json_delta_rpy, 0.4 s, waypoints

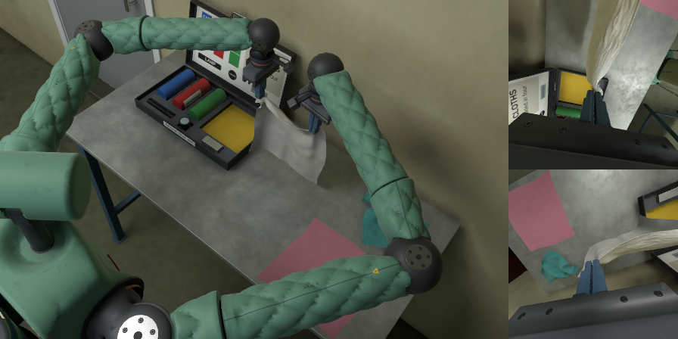R 788 -143 338, 0 1 -100, 14 99 1, 2. L 800 61 333, 0 0 -100, -100 0 0, 2. Base. Camera -34 -570 1317, 49 37 -79, 64 -77 3

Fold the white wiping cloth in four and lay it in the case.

{"right": {"position": {"x": -13.8, "y": -1.2, "z": -54.9}, "rotation": {"roll": -0.2, "pitch": -1.9, "yaw": 0.0}, "grip": 0.03}, "left": {"position": {"x": -17.1, "y": 1.3, "z": -53.2}, "rotation": {"roll": -0.1, "pitch": -2.6, "yaw": 0.0}, "grip": 0.04}, "base": {"forward": 0.0, "left": -0.1, "turn_left": 0.0}}
